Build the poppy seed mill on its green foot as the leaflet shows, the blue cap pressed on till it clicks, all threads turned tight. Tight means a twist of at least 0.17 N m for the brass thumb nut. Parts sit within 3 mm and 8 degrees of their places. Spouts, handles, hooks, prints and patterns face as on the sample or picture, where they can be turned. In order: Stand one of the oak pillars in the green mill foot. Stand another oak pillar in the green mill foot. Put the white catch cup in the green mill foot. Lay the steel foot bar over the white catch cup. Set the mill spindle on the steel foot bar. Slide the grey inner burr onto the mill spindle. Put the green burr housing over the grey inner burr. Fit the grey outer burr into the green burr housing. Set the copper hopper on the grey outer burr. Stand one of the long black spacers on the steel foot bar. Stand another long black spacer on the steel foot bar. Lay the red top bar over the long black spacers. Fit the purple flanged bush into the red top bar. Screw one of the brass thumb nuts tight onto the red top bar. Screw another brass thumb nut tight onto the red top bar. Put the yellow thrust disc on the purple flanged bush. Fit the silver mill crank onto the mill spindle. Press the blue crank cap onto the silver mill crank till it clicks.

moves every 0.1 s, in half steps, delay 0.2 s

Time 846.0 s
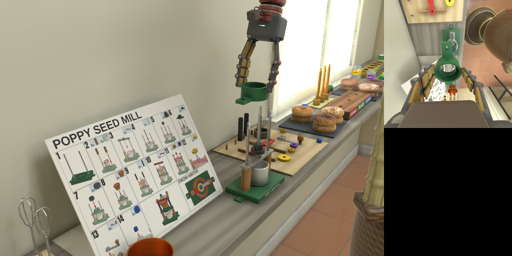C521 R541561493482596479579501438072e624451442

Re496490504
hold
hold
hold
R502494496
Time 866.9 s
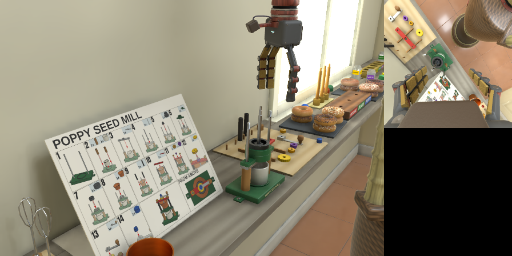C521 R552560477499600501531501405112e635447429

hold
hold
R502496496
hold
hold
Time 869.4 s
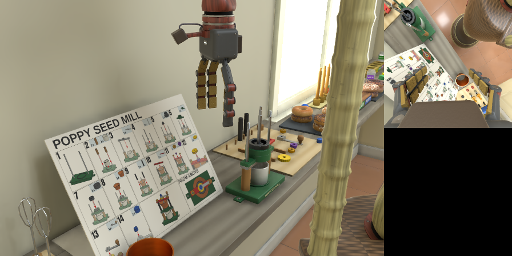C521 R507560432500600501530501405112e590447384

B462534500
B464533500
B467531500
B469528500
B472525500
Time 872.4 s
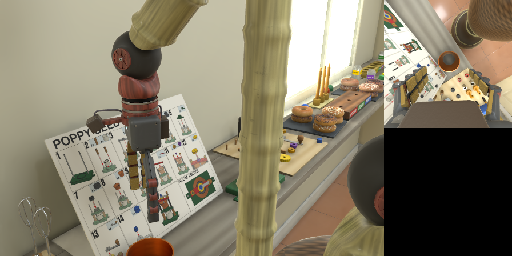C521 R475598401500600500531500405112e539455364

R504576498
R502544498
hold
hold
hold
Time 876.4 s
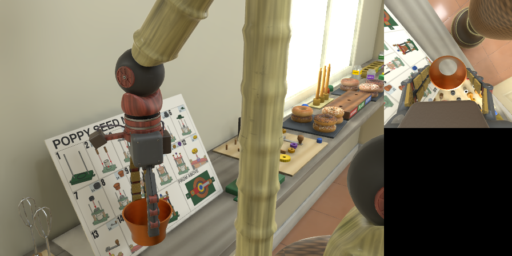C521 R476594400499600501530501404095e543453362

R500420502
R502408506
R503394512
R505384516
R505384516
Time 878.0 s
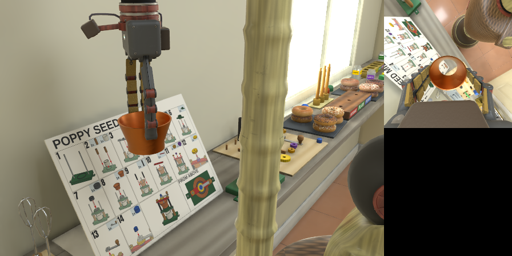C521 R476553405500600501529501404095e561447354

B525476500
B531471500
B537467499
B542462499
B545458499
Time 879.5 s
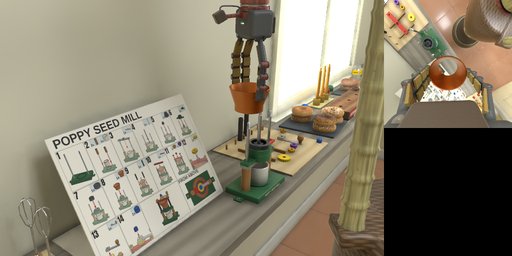C521 R539553466499600501529501404095e622447414

B532470499
B526476500
B520482500
B514487500
B507493500
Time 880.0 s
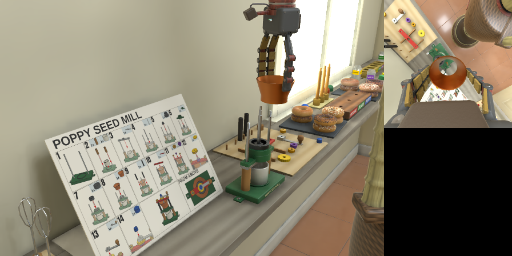C521 R553553480499600501529501404095e637447428

hold
hold
hold
hold
hold
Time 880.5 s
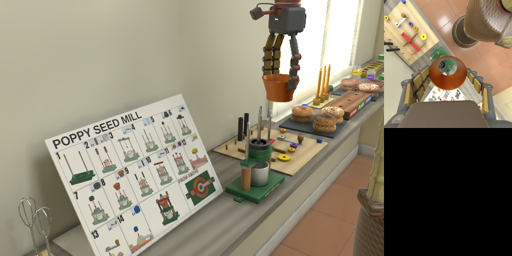C521 R555553482500600501529501404095e639447430

hold
hold
hold
R502488498
R502480498
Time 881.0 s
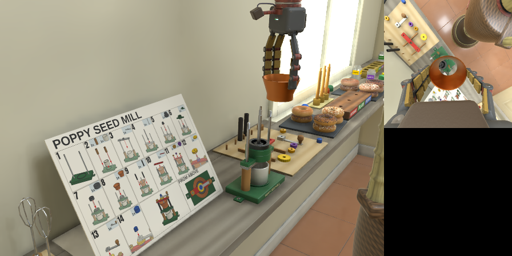C521 R556553482500600501529501404095e639447430

R498466502
R492460504
R473472514
R456496525500498500500
R452534529
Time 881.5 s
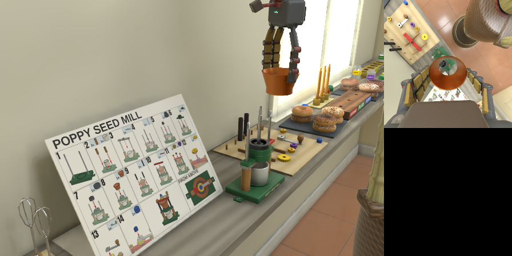C521 R554547483499600501529501404095e638446430

R460562524
R481588511
R496596502
R506594496
R506578496
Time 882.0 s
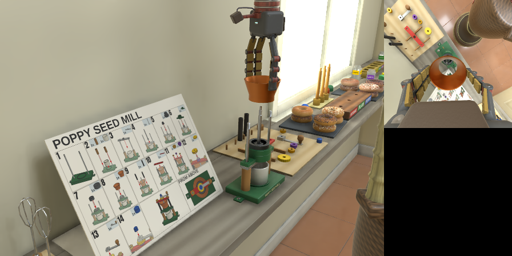C521 R544561489500600500530500405095e625449439

R502546498
hold
hold
R504494496
hold
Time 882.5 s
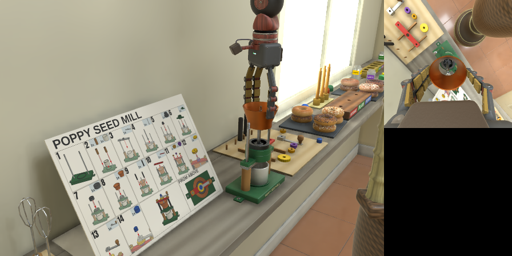C521 R544575489500600501530501405095e621451441

hold
R502508498
R502522498
R504540498
R502548498
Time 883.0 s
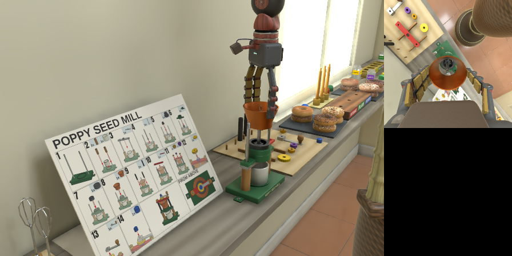C521 R545576489500600501530501405095e620452442

R504546496
R502532496
R504520496
R502512498
R502506498
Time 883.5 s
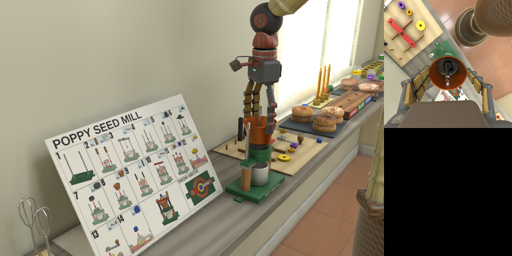C521 R545588489500600501530501405095e616454444

hold
hold
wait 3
R502494498
hold
hold
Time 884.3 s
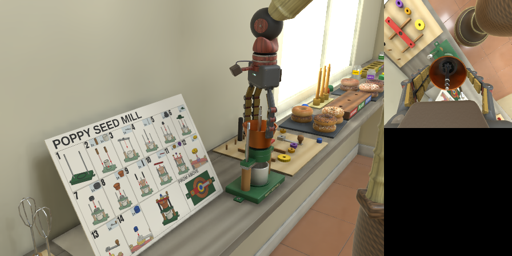C521 R545589489500600501530501405095e615455445

hold
R502498498
R502502498
R502508498
R502510498
R502506496
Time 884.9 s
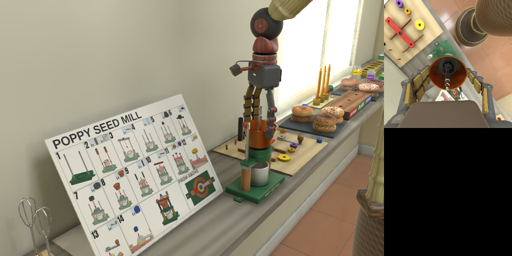C521 R545589489500600501530501405095e615455445

hold
hold
R502500498500500500510
hold
hold
hold
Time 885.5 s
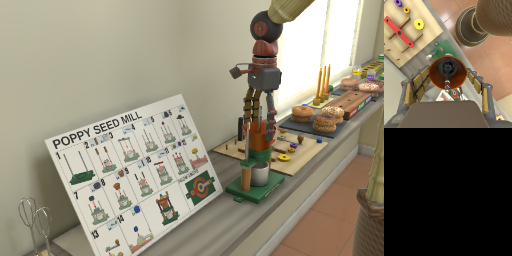C521 R545591489499600501530501405095e614455445

hold
hold
R502486496
R502472496
R502448498
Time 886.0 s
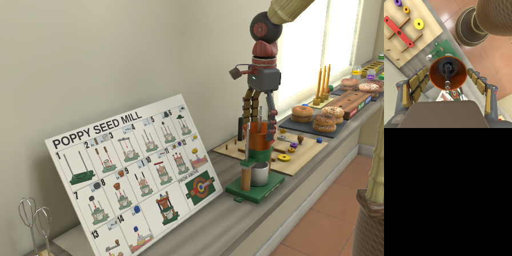C521 R545591489500600501530501405105e614455445

R502418498
R502398506500496500460
R503392516500486498460
R504412540502470496460
R504440568502452494500
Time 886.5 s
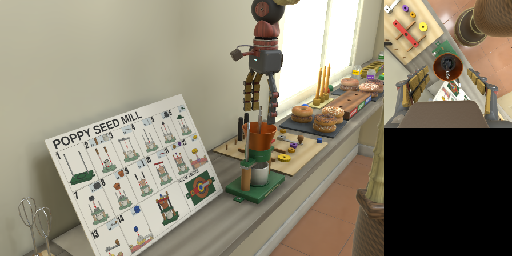C521 R545574490499600501532501405105e623451440

R506482593504438492460
R508516605506430492460
R510536605508428492460
R512544605508426492460
R512546605510426495460
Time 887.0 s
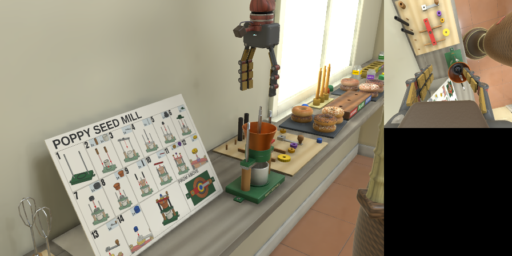C521 R546567510503600505572501431076e617453449

R512546605510426497500
R510546607512426499500
R510546607512426501500
R508546607512426501500
R508546605512426501500
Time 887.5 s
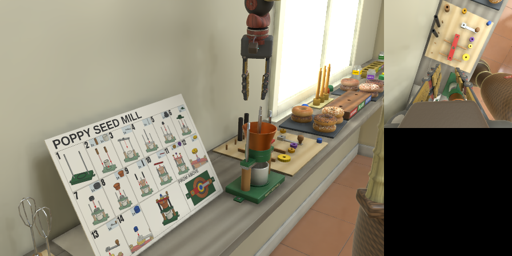C521 R548579538501599514599501488031e610459463

R508546605512424503500
R510546605512424505500
R510546605512426507500
R508548605510428507500
R506548593510434507500
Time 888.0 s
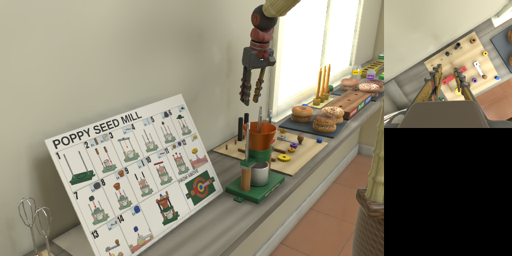C521 R549591565489598518586501551031e609469480

R505546574508446506500
R505534546506466504500
R503516520504484502500
hold
hold
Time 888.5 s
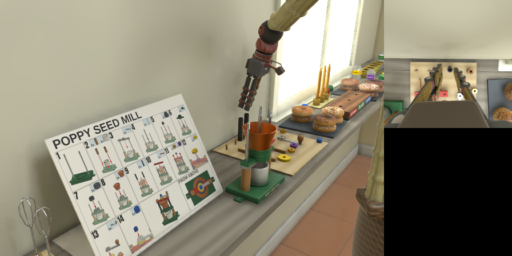C521 R550602584477596515555500584031e608479494

hold
hold
hold
hold
R502498498
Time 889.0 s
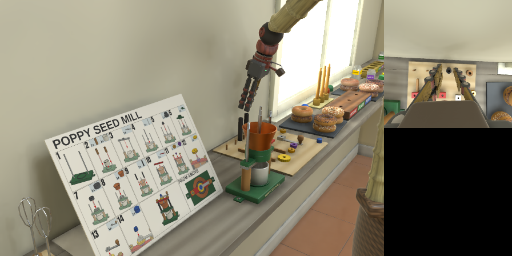C521 R550602584477596515555500584031e608479494

hold
hold
hold
R504508498
R504522498
R504534498
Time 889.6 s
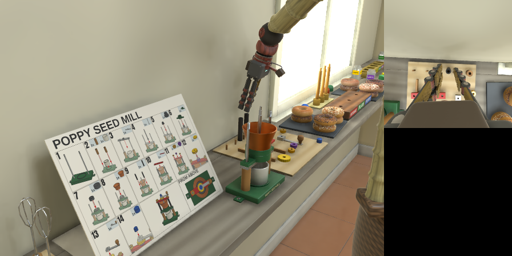C521 R550603584477596516555500584031e608480494

R502532498500500502479
R502520498
R504508496502500500500
hold
hold
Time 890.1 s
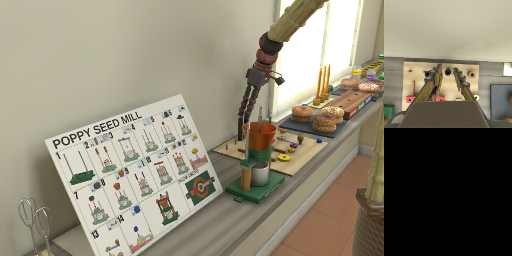C521 R551610584476596516555500584029e607483497

hold
hold
hold
hold
hold
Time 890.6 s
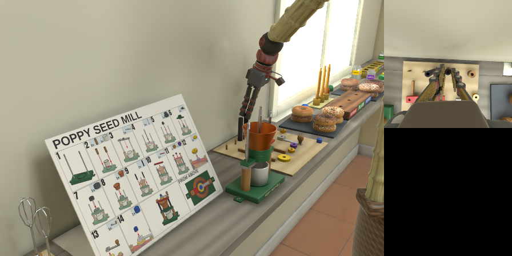C521 R551610584477596516555500584016e607483497

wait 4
R502486494500498500500
R503476488500496500500
R502454470500486500500
R503440448500472500500
R505426422500458500500
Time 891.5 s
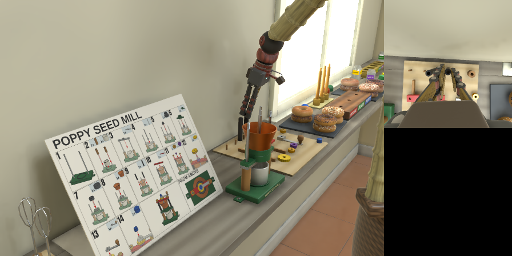C521 R551608583476596515553500585015e608480494

R506426406500450500500
R506424400498446500500
R506424400498444500500
R504424400498444500500
R504424400498444500500
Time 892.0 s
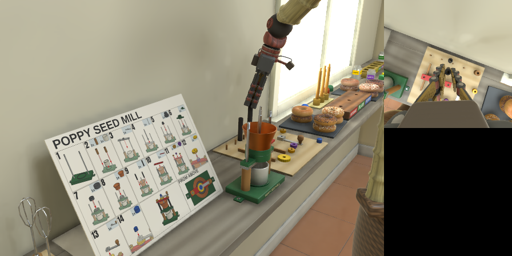C521 R552590562472596506517499599015e615466478

R506424398496446500500
R506424398496444500500
R506424398498444500500
R506424400498444498500
R506424398498444498500
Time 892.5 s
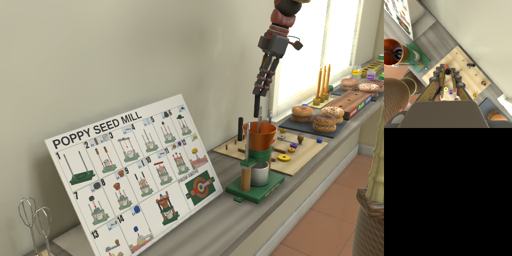C521 R553572537473596492469499595015e622456462

R506424400498444500500
R506426400498444500500
R508430404498448500500
R507448416498456500500
R506468438498466500500
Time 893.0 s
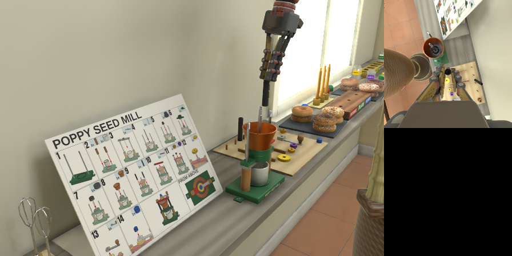C521 R554553510481596481426499568015e629450446

R504484466498480500500
hold
R502496498498498500500
R502498498
hold
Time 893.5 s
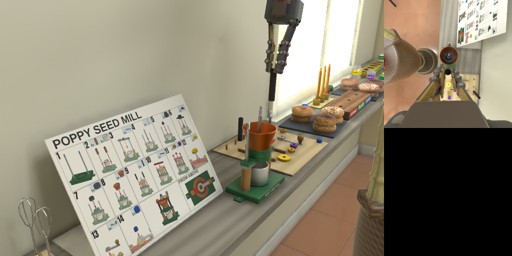C521 R555549503485596477416500555015e630449443

hold
hold
R502496496
hold
hold
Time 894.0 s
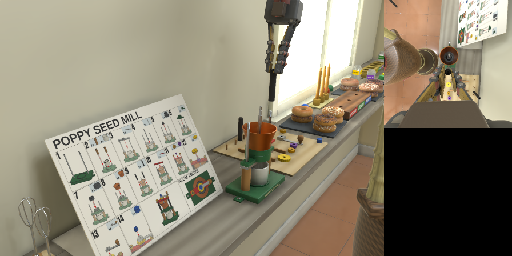C521 R555549502485596477416500555015e630449443

R502504496
R500512494
R500524494
R502528496
R502526496
R502518498
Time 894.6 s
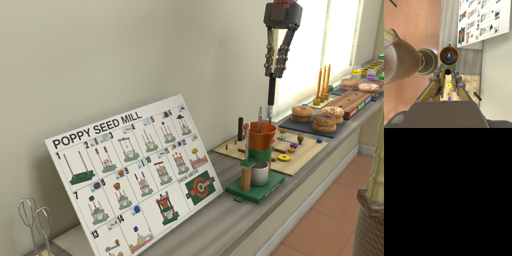C521 R555554502485596477416500555015e629450444

R502512496
R502510496
hold
R502500498
hold
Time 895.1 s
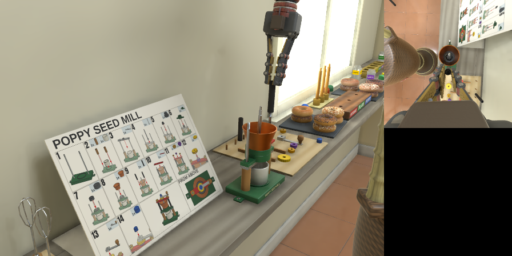C521 R555558502485596477416500555015e629450445

hold
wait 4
R502508498
R502524498
R502550498
R502568498
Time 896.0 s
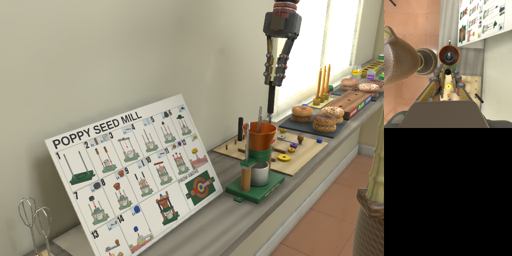C521 R555560502485596477416500554015e628451445

R504582496502500498500
R502580496
R502572494
R502558496
R502540496
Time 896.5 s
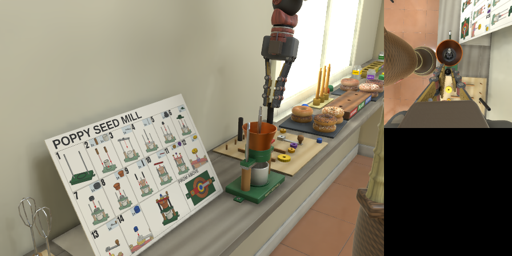C521 R555580502486596477416501554015e622455452

R502522496
R502508496
hold
hold
R502502496500500500510
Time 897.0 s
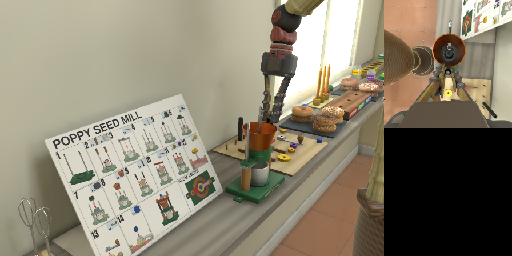C521 R555585502486596478416500554015e620456454

hold
hold
hold
hold
hold
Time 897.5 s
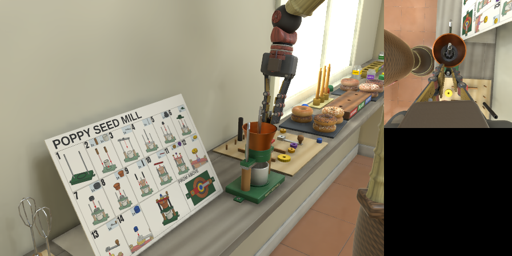C521 R555586502486596478416500554025e620457454

R502494496
R502482498
R502464500500502500506
R505438510500508500500
R511420525500518500500
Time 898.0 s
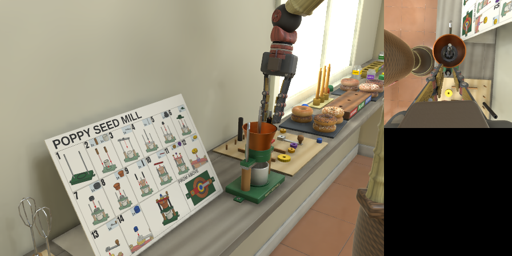C521 R555583502486596478416500555025e621456453

R521424553500534500500
R529444580500550500500
R534466600500562500500
R536480606500568500500
R538488606500570500500
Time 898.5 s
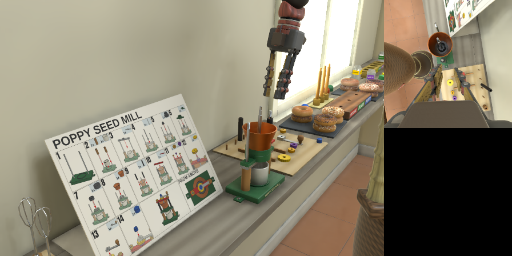C521 R560568517479596484439500579031e627453452

R538486606502570500500
R538484606502570500500
R540484607502570500500
R539488609502570500500
R539488609502570498500
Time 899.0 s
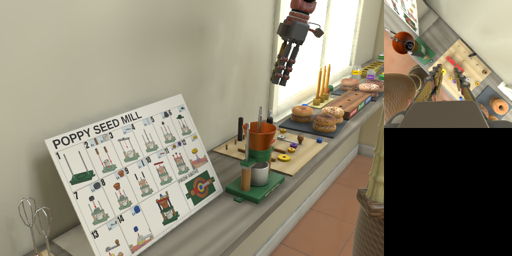C521 R570565548472596500502501600031e629454460

R537486608502570498500
R537486608502570500500
R539486609502570500500
R541486609502570500500
R540486607502570498500
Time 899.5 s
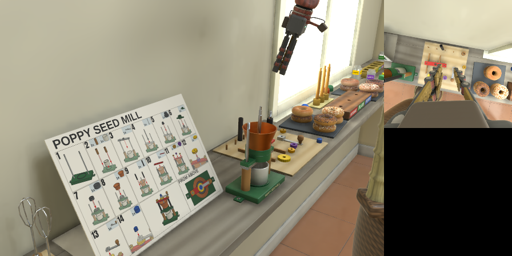C521 R578562573476596514554501584031e628458471

R536488600502566498500
R529488582504554498500
R523492557504540500500
R512492529504522500500
hold
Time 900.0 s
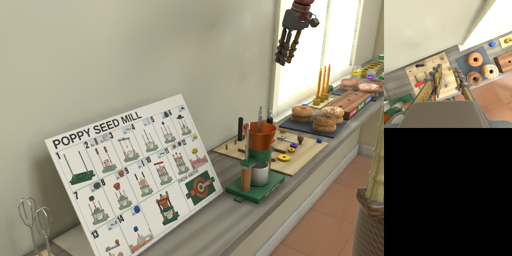C521 R586560596486596524588500548031e626463483

hold
R502498496
hold
hold
hold
